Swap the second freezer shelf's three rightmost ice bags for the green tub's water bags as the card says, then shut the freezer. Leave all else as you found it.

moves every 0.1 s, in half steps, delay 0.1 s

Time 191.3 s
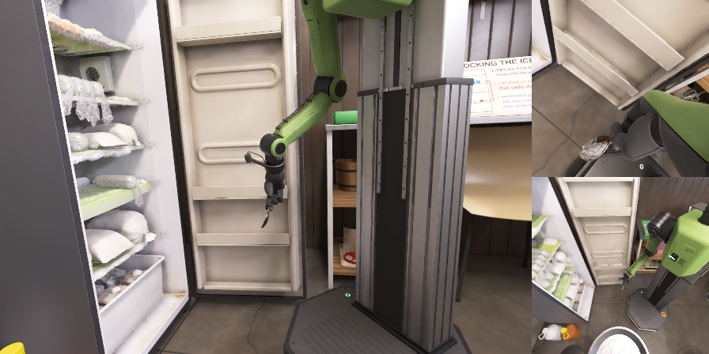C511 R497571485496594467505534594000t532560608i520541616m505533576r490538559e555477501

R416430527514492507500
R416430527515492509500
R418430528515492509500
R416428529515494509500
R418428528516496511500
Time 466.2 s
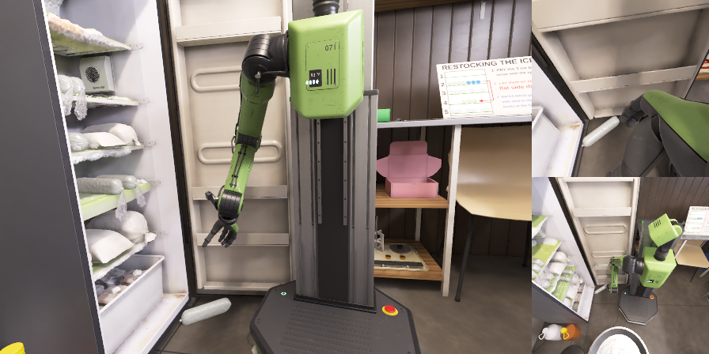C511 R447604495439579508538520590085t515496624i521597625m504597625r487597622e481516519

R430436560547476497500
R432436559546478495500
R431436557548480494500
R433434557548482494500
R435432556548484494500
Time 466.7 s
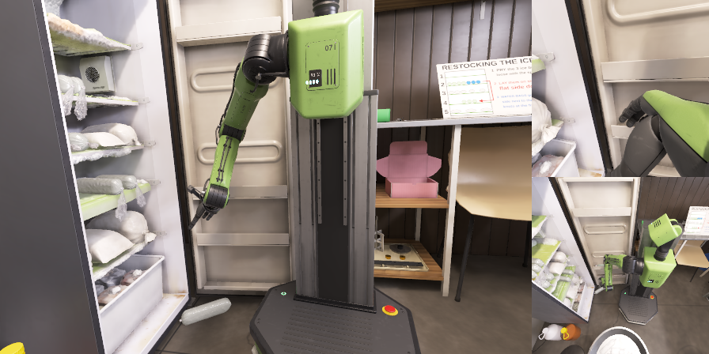C511 R427586513439573530516474595085t515496624i521597625m504597625r487597622e467507520

R442440550544488493500
R452450541536490494500
R472468525522494498500
hold
hold
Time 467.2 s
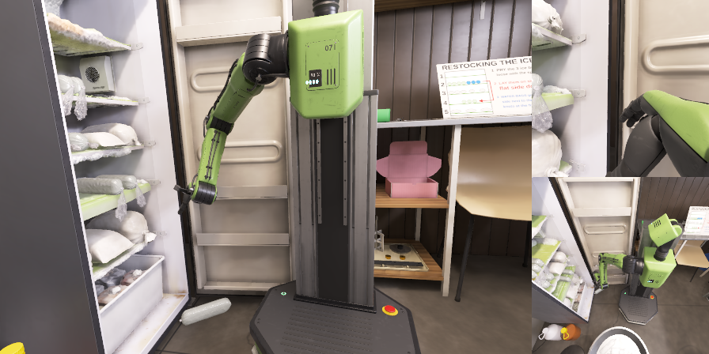C511 R418575522439566544508450586085t515496624i521597625m504597625r487597622e460501520

R499500498500500500500
hold
hold
hold
R500504500
R500510500e500510500
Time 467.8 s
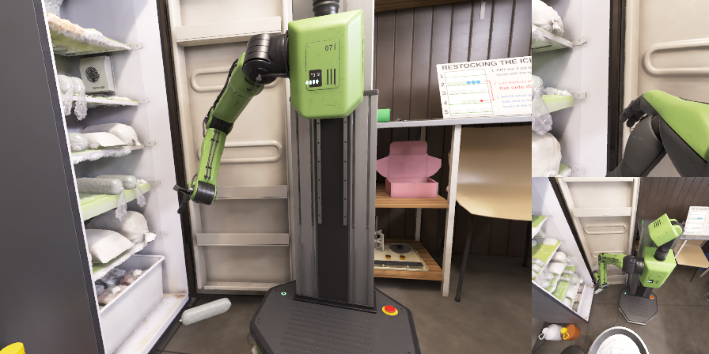C511 R417576522439566544508450586085t515496624i521597625m504597625r487597622e460501519

R500516500e500516500
R500522500e500524500
R500528500e500530500
R502536499e500538500
R502544499e500544500
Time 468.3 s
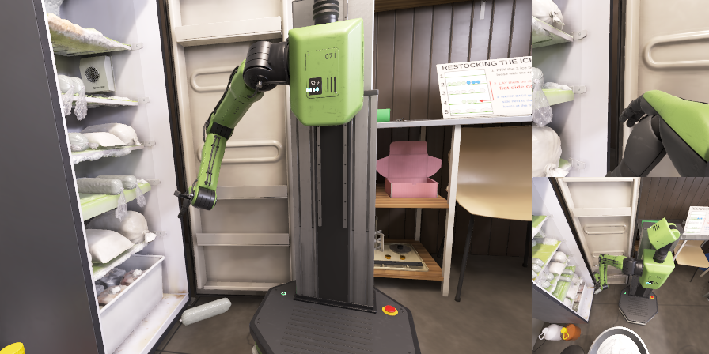C511 R417582522439566544508450586085t515496624i521597625m504597625r487597622e460508519

R502550499e502548499
R500554500e502552499
R500556500e503552497
R500556500e504552499
R502554499e502550499
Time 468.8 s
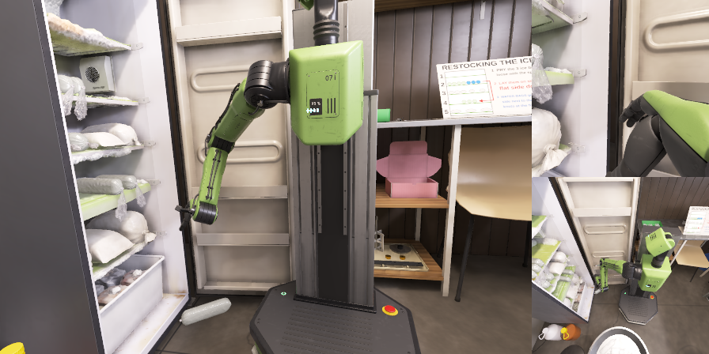C511 R417596522440567544508451587085t515496624i521597625m504597625r487597622e460521519

R502548499e500546500
R502548499e500548500
R502548499e500546500
R502548499e500548500
R502548499e500546500
